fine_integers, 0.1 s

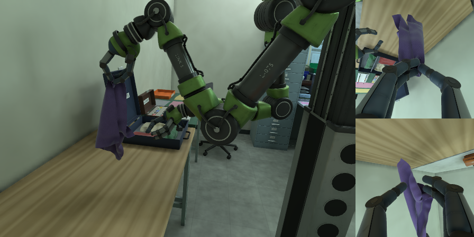R 513 -36 1021, 60 64 -48, -73 68 -1, 32, tips 0 -25 145, 12 24 147, -12 24 147. L 600 90 1248, 39 -26 -88, 83 52 21, 0, tips 0 16 143, 12 1 145, -12 2 144. Base. Camera 291 768 1356, 14 -94 -31, -99 -16 5
51335,-3610,102137,-8529,19267,4872,3156,0,-2474,14519,1151,2386,14677,-1151,2399,14692,60029,9043,124756,13365,22944,-414,0,0,1619,14308,1151,123,14462,-1152,169,14394,0,0,0

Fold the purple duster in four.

50732,-1828,103271,-7627,19426,3090,3239,0,-2540,14533,1151,2395,14699,-1151,2357,14705,60044,9039,124763,13361,22935,-417,0,0,-897,12963,1151,2014,13336,-1152,1914,13336,-10,13,-1
